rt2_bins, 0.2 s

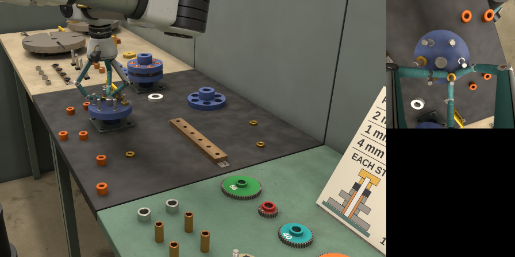R 433 60 39, 0 0 -100, -24 97 0, 17, tips 0 -13 166, 15 8 167, -13 8 167. Base. Camera -199 -910 524, 64 63 -44, 70 -71 1

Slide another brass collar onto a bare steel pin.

0 128 127 129 128 128 128 225 128 124 129 132 130 129 124 130 129 128 128 128
